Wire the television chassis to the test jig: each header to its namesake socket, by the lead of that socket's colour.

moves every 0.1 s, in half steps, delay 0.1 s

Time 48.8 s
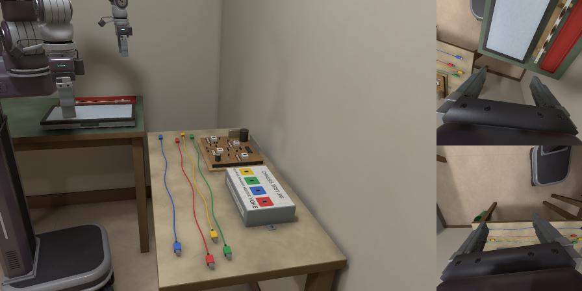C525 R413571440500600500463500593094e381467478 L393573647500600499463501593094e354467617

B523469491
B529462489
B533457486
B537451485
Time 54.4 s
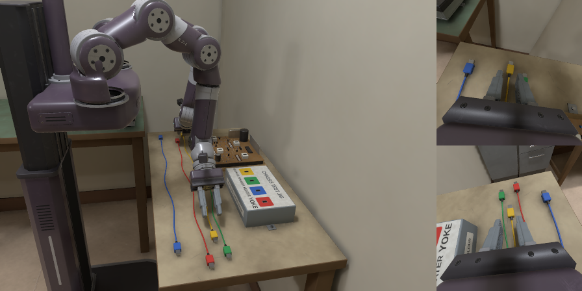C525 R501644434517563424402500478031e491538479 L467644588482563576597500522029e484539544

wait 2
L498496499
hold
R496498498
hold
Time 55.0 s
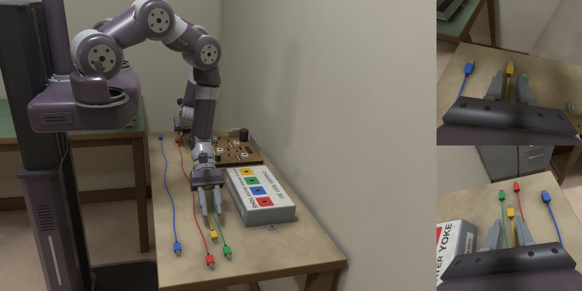C525 R501644434517563424402500478031e491538478 L467644588482563576597500522029e484538544

R498498499
R501504485 L495506513500502500500
R504516453500502500500 L489518537500506500500
R506524442 L487526547501508498500
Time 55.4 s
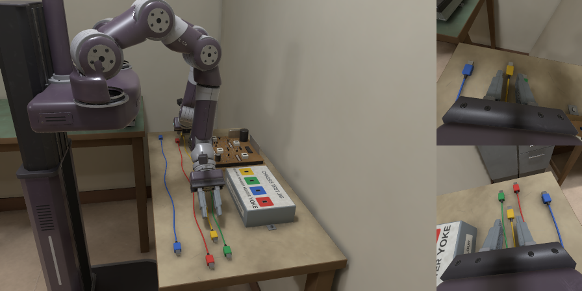C525 R501645429517563424402500478031e492539475 L466645592484563576598500521029e483540548

R505524455501502498500 L490526536
R503518477 L494520520
R500512491 L496512507
R499506497 L497506501
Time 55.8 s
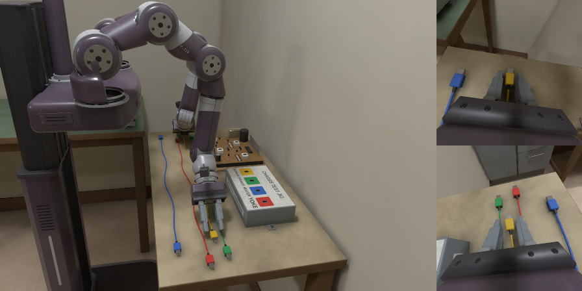C525 R502649423516563424402500479031e494544469 L465650597486563576598500519029e481545554

R498504499 L498504499
R498504499 L500504500
R498504499 L500504500
R500504500
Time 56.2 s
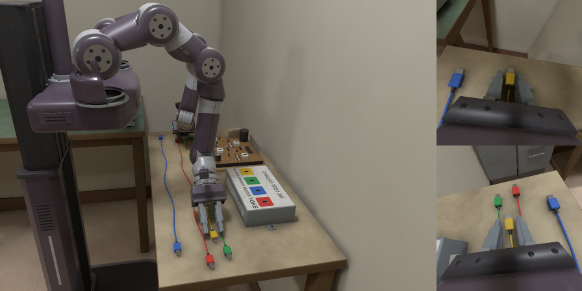C525 R502650423516563424402501479031e494545469 L465651597486562577598500519029e481546554

hold
hold
R498502499501500503469 L500504500498500499471
L500502500
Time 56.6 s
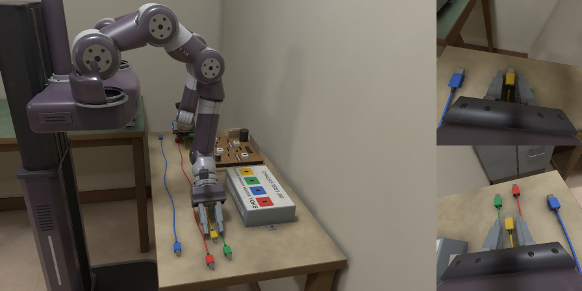C525 R503650424517563424402501479017e494545469 L465651597485562577598500519019e481546554

hold
hold
hold
hold
R496482500504500502500 L501482498496500498500
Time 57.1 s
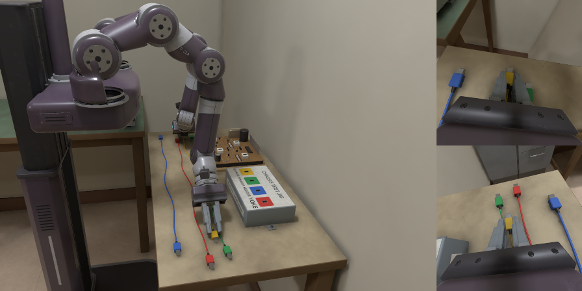C525 R503650424517563424402501479017e494545469 L465651597485563577598500519017e481546554

R496460503510500503500 L505460496490500497500
R501442507521500502500 L507436490481500493500
R502434510530500502500 L510424485472500488500
R503432511534500500500 L517422480468500483500
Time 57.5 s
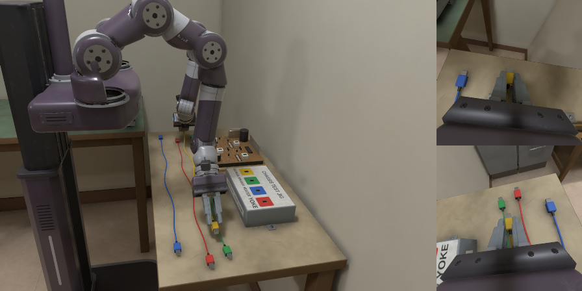C525 R503640425516573434402502479017e494528465 L467639595489573568598497518017e480528557

R506432514536498496500 L526428473469500482500
R509436523537498494500 L539440464469500482500
R512440529537496494500 L550450456468502479500
R518446539537496494500 L558462449469504477500
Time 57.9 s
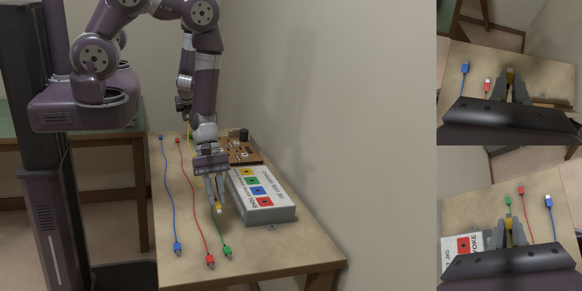C525 R505627430520587455403511479017e488507455 L475627588501586550597488519017e473507558

R524452549537494494500 L563470445469506477500
R528460558537494494500 L566478442468506479500e485462490
R532468564536492496500 L570482440465506480500e488470494
R534476569538492502500 L574486437464508483500
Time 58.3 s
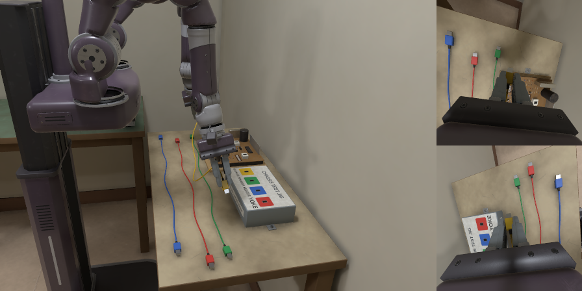C525 R511619441525595479404521479017e480496451 L488622576516594530596478520017e469499555

R534482574538490504500 L572488436464508488500
R535484575537490508500 L570488435463508492500
R533486576535492511500 L568490434462508496500e476516490
R531490575535492516500 L568490434460508499500e492526494
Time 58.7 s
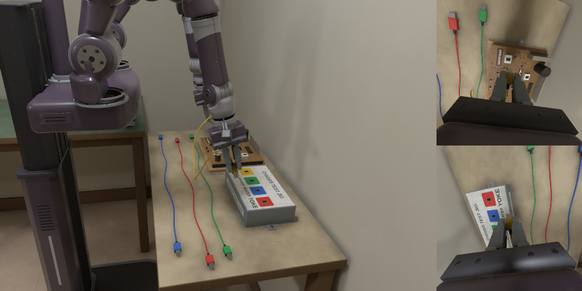C525 R517616457520598505404521479017e482494451 L502621563521598505595478520017e465499553

R530494572534492518500 L571490433459508501500
R530496572533492519500e542518502 L567492436461506505500
R529498569532494521500 L564494439461504505500
R526498568531496523500 L562496438461504506500
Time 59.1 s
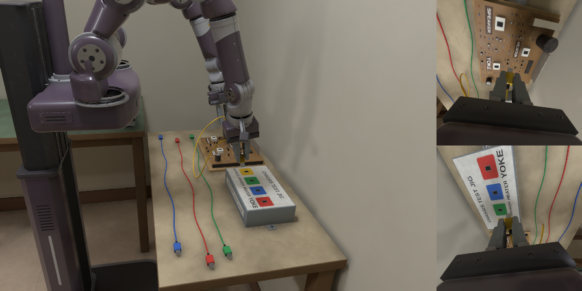C525 R524615471506596527403512478017e491496452 L516619550518596478597487521017e470505553

R526500568531496523500 L562500438461504506500
R526510568532498521500 L561508439461502505500
R526522563535498519500 L559518443461500502500
R517540550535498516500 L546536454462500498500
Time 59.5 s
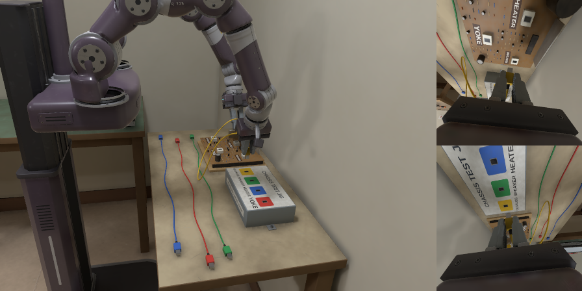C525 R529617485490587548403502478017e499506452 L528621537513587453598498522017e478517554

R510552532532500512500 L531550467466500496500
R502550517521502507500 L514550482478498495500
R499540506512500502500 L504540493488498496500
R497522501 L498522499
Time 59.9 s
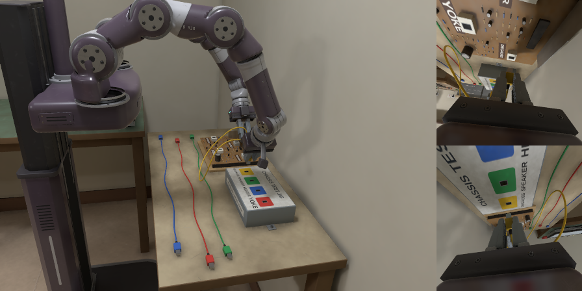C525 R531627489485578561403499477017e504521450 L533631533514578439598500522017e481533557

hold
L498500499
R497500501
hold
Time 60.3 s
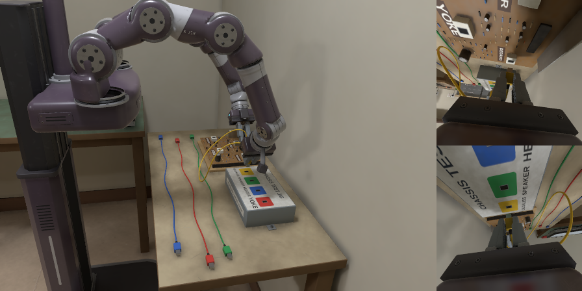C525 R531628489485577562403500477017e505522450 L533632533514577438597500522017e481534557

hold
hold
R497500501
hold
hold
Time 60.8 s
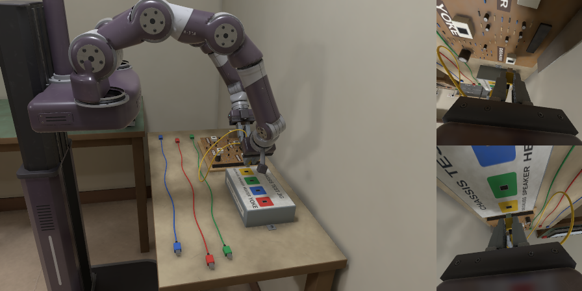C525 R531628490485577562403499477017e505523450 L533632533514577438597500522017e481534557

hold
R498500499500502500500 L498500499
R496504500 L498504499
R491506500 L496508498
R491508500499502497500 L496510498502502501500
R496508500 L498510499
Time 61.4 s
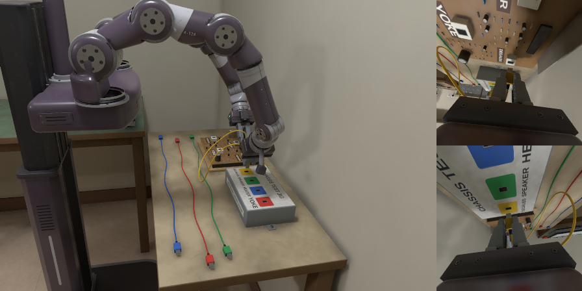C525 R530629489486577562402499478017e505523450 L533634533514577438598500522017e482535557

R498508499 L498510499
R498510499 L497510501
R498508499 L497508501
R497508501 L498508499
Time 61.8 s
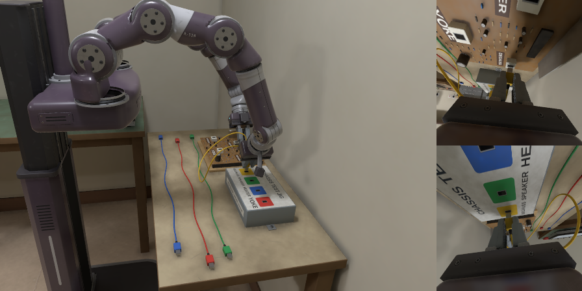C525 R530632489487578561402500479017e505525451 L532636533513578439598500521017e482538557

R497508501 L498508499
R498508499 L498508499
R498510499 L498510499
R498512499 L498512499
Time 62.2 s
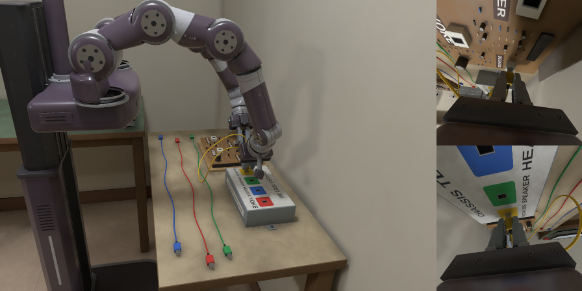C525 R530633490487577562402501479017e505527450 L533638533514578439598500521017e482539557

R498514499 L498514499
R498514499 L498514499
R498518499 L498518499
R497520501 L498520499
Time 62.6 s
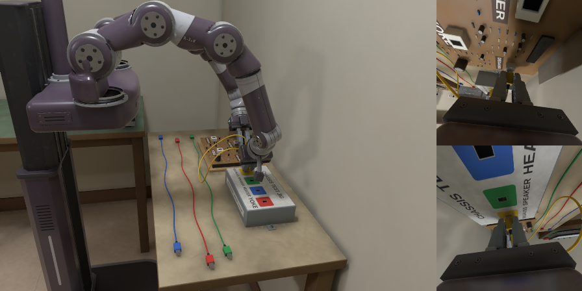C525 R530634489487577563402501479017e506529450 L533639533514577438598500521017e482541557

R497520501 L498522499
hold
hold
hold
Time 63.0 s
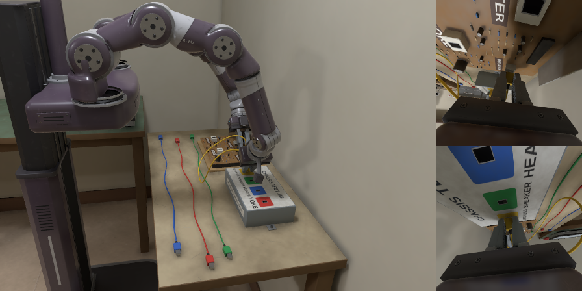C525 R530635489487577563402501479017e506530450 L533640533514577438598500521017e482543557

R497504501 L498504499
R497496501 L498496499
L498494499
R497494501 L498494499503500499500
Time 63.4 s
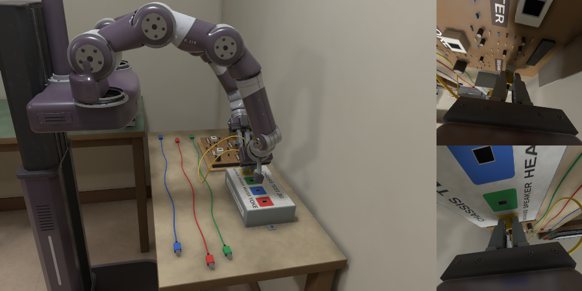C525 R530635489487577562402500479017e505529450 L533640533513577438598500522017e482541557

hold
hold
R496496500 L496496500500500500500
hold
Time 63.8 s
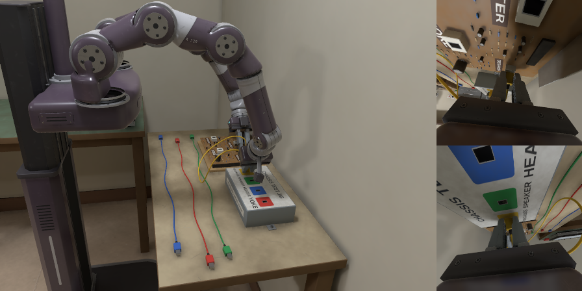C525 R530635489487578562402500479017e505528450 L533640533513578438598500522017e482541557

R496496500500500500500
hold
R496498500500500500513 L496496498500500500513
hold
hold
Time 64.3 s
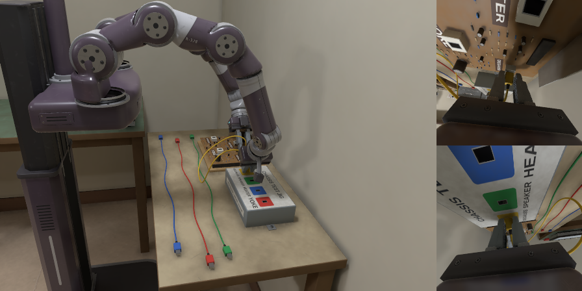C525 R529635489487578562402500479030e505528450 L533640533514577438598500522030e482541557

R500498500 L497500501
R502492496498500499500 L497494505503500499500
R503474486492500498500 L496474516509500500500
R505458473485500494500 L493456526518500500500
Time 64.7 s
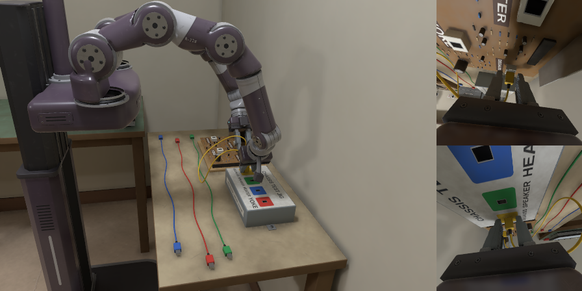C525 R530634489487578561402500479030e505525450 L532639534514578439598500522030e482538557

R505448464476500490500 L489446535527500500500
R504446457471500487500 L483446541535500498500
R503450452468500483500 L480448543537498494500
R499458445469502482500 L472456544536498492500
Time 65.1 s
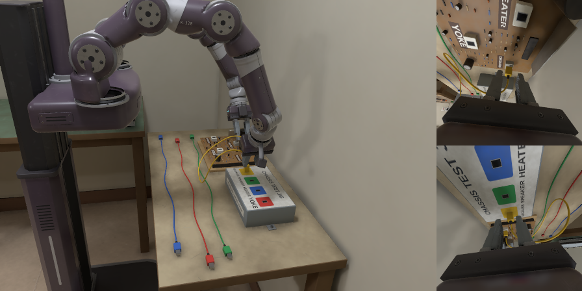C525 R531624481494588546402504479030e501510451 L530628541515589456597494522030e479520555

R492466442470502480500 L466466543537496490500
R488474437469504477500 L459472544537496490500
R482484434469504477500 L453480543537494490500
R478490434470506480500 L448486543537492490500
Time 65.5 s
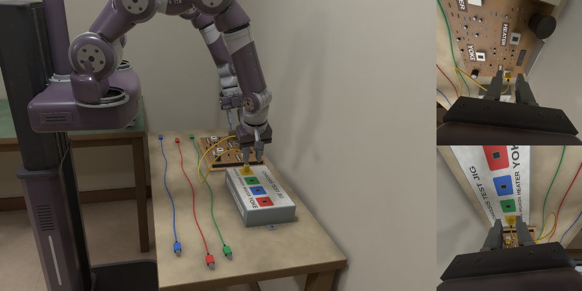C525 R530618469509596526403514479030e493499450 L523622550523595480596481522030e472507552

R474496432469506482500 L442490542538492493500
R472500429468508483500 L440494541537492494500
R468502427465508484500 L436496541537490499500
R466504428465508489500 L432500544537488503500
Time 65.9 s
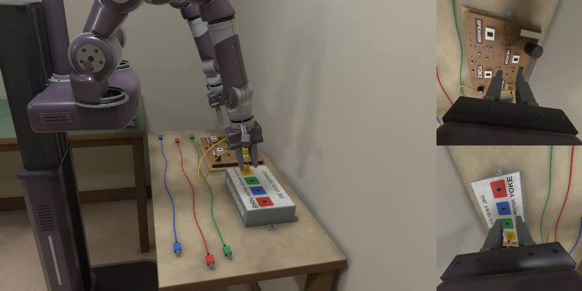C525 R525617455522597505405522480030e486496450 L512620559529595506593470521030e467501549

R465508430463508494500 L430502543536488510500
R466510431462508498500 L430506540533488515500
R466512431463508501500 L430508540532490521500
R465514432462508503500 L430508538531490523500
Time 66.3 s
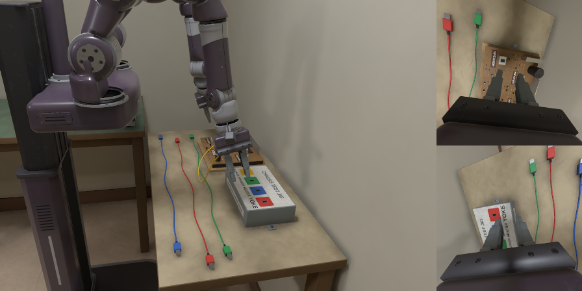C525 R518619440525595479404521479030e488497451 L499620568521593531594472521030e472499547

R464518434461508505500 L431512536530492525500
R467524438463506506500 L437518535529492526500
R472530442462504507500 L442526533528494528500
R478538448462504507500 L452534531529494526500
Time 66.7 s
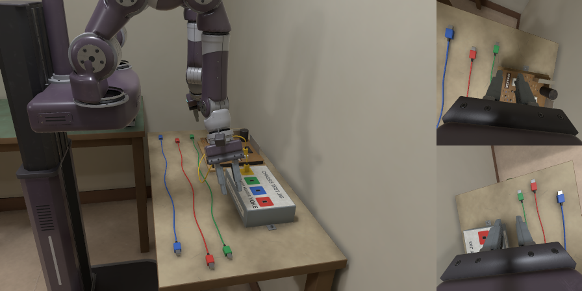C525 R512623427520587455403512479030e494505453 L486623575503587550596484522030e478506545

R484548458463504506500 L463544528530496525500
R488554467462502503500 L472552524531498523500
R494558477463502501500 L483558520532498521500
R498556483467502499500 L489556517530498516500
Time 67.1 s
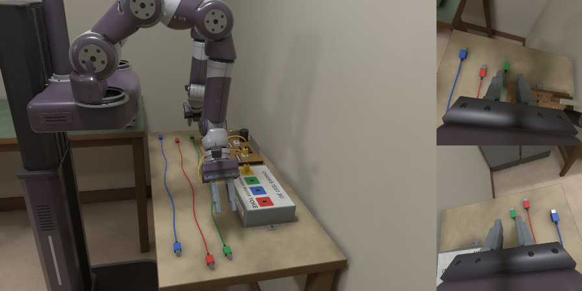C525 R510633419516573434402503479030e500524459 L479633581488573567598496522030e485524541

R498550487478500500500 L492550511522500509500
R497536492488500498500 L495536506512500504500
R496518495 L496518503
R496504500
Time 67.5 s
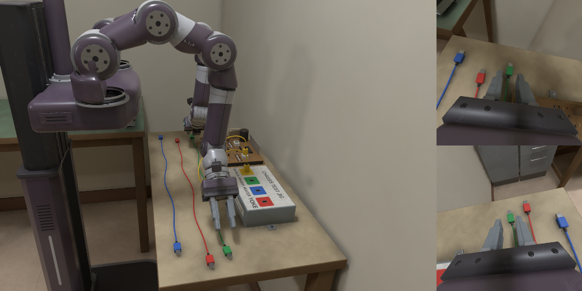C525 R510642416516563424402500480030e501537461 L478642583482563576597500523030e487537539

hold
hold
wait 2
R500498500
hold
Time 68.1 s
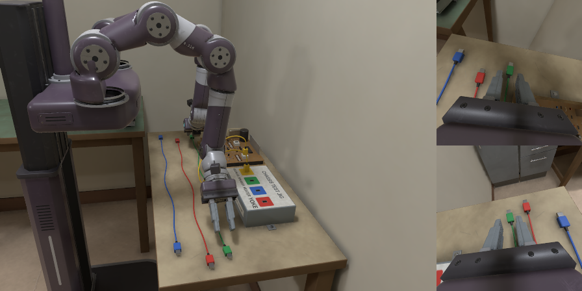C525 R509642416516563424402500479030e501537462 L478643583483563576597500522030e487537539

hold
R498498499
hold
R499500497500498500500 L497500501
R499512484500492500500 L494512520500504500500
R501526467500484500500 L492526541500508500500
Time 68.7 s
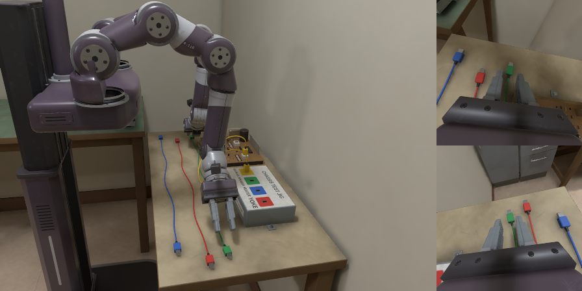C525 R510643416517563424402500478030e501537460 L478643584483563576598500522030e487538540

R502532465500486500500 L492532545500508500500
R503528472 L494528533
R503520486 L495520518
R501512494 L497512505
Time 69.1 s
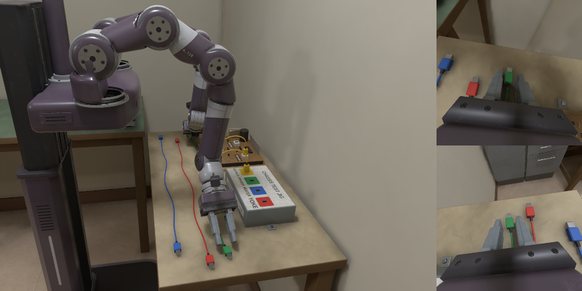C525 R511649410522563426404500471030e501544454 L477649592486563576598500518030e486544547

R498506499 L497506501
R498502499 L498504499
hold
hold
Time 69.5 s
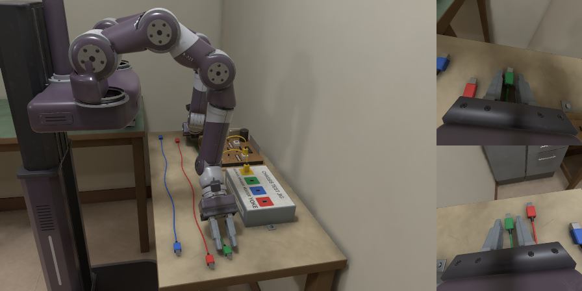C525 R511650409522563426404500471030e501545453 L477651592486563577598500518030e485545547

R499498502500500500470 L498500499500500500470
hold
hold
hold
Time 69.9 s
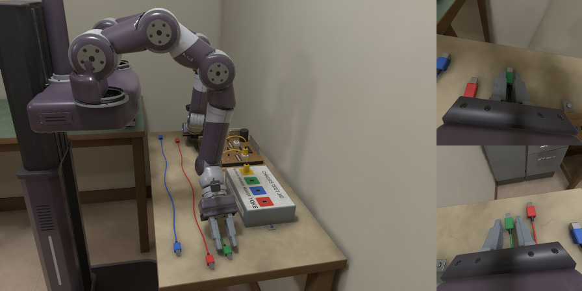C525 R511650409522563426404500471030e501545454 L477651592486563577598500518017e485545547

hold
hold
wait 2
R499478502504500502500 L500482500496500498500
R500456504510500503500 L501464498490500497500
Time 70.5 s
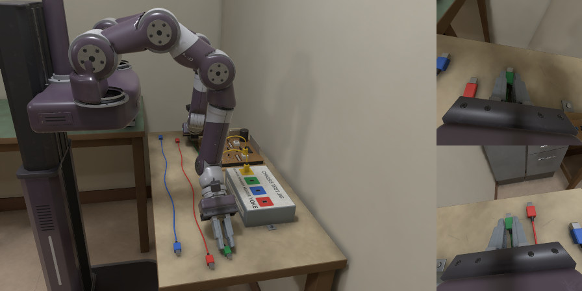C525 R511650409522563426404500471017e501543453 L477650592486563577598500518017e485544547

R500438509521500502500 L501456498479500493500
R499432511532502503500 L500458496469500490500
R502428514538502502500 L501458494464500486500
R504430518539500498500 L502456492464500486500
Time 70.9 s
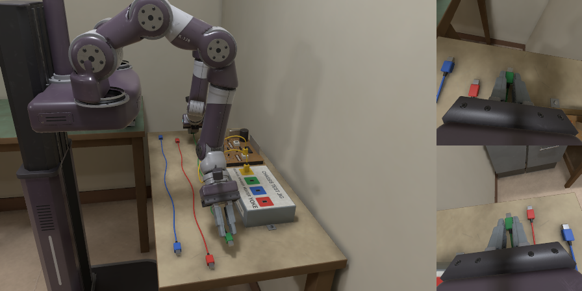C525 R511638412521576438404503472018e499521447 L478642591490575565598498518018e483527554

R507434526540498496500 L505456491465500484500
R512436538540498496500 L506458492465502484500
R517444550540496496500 L507458490465502484500
R521452559539494498500 L510458489464502483500
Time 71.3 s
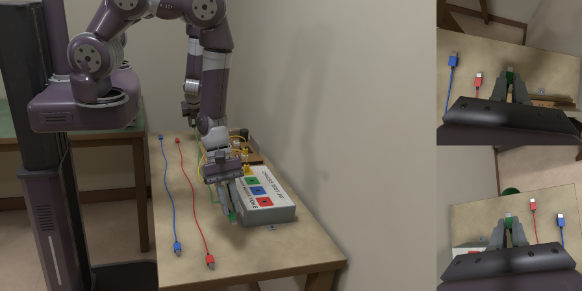C525 R514624418524589462405514473017e491502441 L479633589500590544598491518017e474510563

R525464569540494501500 L516458486463502485500e456440536
R526470575541494503500 L522460484464504488500
R529478578541494508500 L528464481463504489500
R528484580540492510500 L532468478462504491500
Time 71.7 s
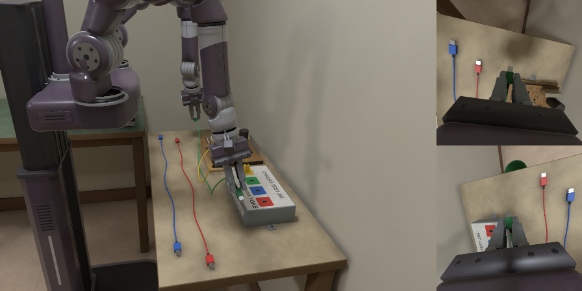C525 R519617433524596488406521475017e486494441 L483625586510598519597487520017e465499568

R528486580538494513500 L535472476461504493500
R525488578538494518500 L540478476462504496500
R525492576536494521500e523520503 L544486476461504498500
R527496577535494523500 L545492474460504499500
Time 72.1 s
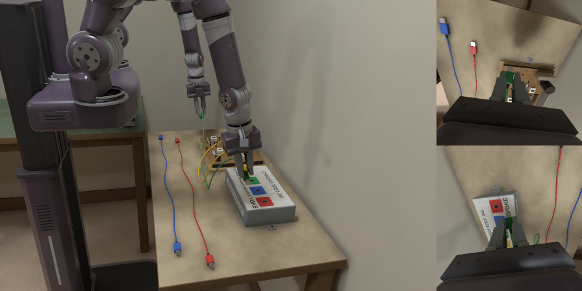C525 R525615449514598515404517476017e488496442 L490620580513599492597489521017e462499571

R524498576535496523500 L543498473460504499500
R522498575534498522500 L541502474460502499500
R521508572534500522500 L533516476460500499500
R520518569536500521500 L524528481461500498500
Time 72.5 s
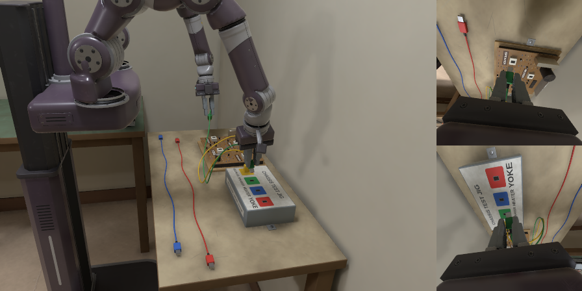C525 R530615464498593537403507477017e495504443 L499620575512593464598496521017e465507577

R514538555537500519500 L515538485462500496500
R508552536535500516500 L510542489464500495500
R502552517525502508500 L505542491473498495500
R501542507514502503500 L501538494486498497500
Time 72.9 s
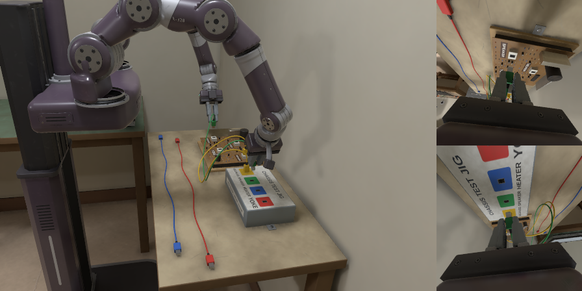C525 R533623474486580558403499477017e502521441 L502628573513580441598500521017e467523585

R497524501 L497522496
L498506499
R498500499 L498500499501500498500
hold
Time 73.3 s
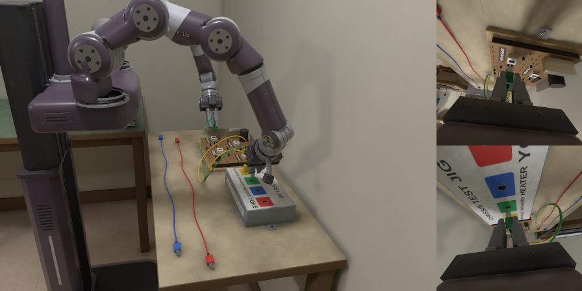C525 R533628475486578561402500478017e503525441 L502632572514578439598500522017e467527585

hold
hold
hold
R498502499 L501502498
R498506499 L501506498
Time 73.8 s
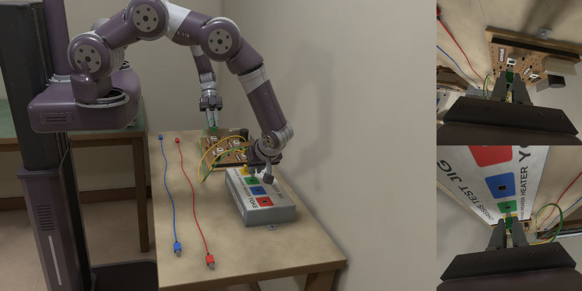C525 R533628475486578561402500478017e503525441 L502632572514578439598500522017e467527585

R498508499 L502510496500498500500
R498510499501502498500 L501510498
R498510499 L501510498
R496510498 L498508499
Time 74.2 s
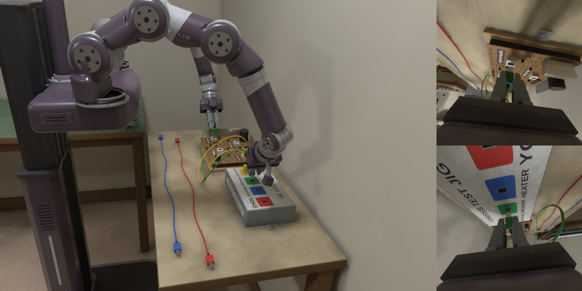C525 R533630475487578561402500479017e503527441 L502635572514578439597500523017e468530585

R496508498 L498508499
R498508499 L498508499
R498508499 L498508499
R498510499 L498510499
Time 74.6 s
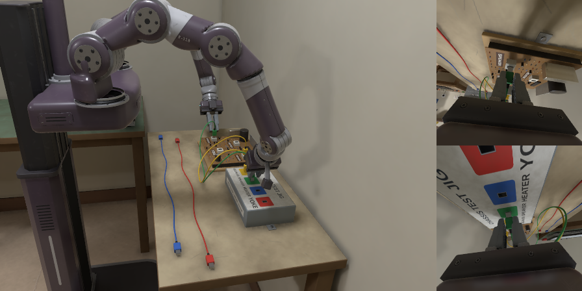C525 R533632475487578562402501479017e504528440 L502636572515577438597500523017e468531586

R498514499 L499512497
R498516499 L499516497
R497520501 L499518497
R497522501 L499520497
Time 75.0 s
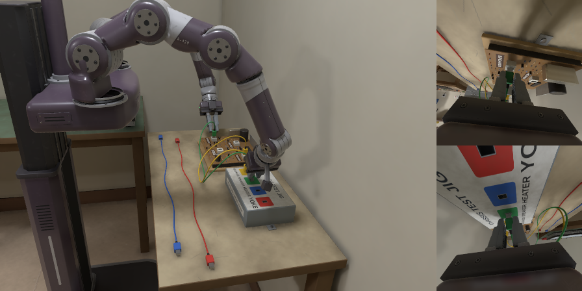C525 R533633475487577563402501479017e504530440 L502637572515577438597499523018e468533586

R497524501 L499522497
R499522502 L500526496
R498516504 L500528496505500503500
R501500503500500500500 L502500501500500500500
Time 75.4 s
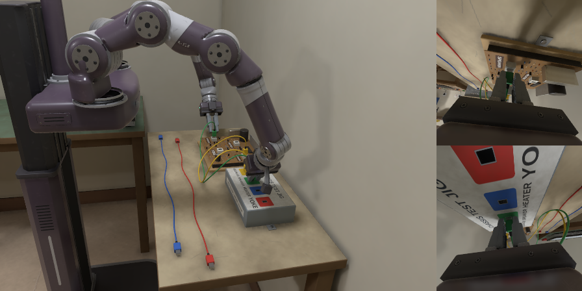C525 R533635474487577563402501478017e504532440 L502638572515576437597499523017e468535586

R501500503497500501500
L502498501
hold
R499500502
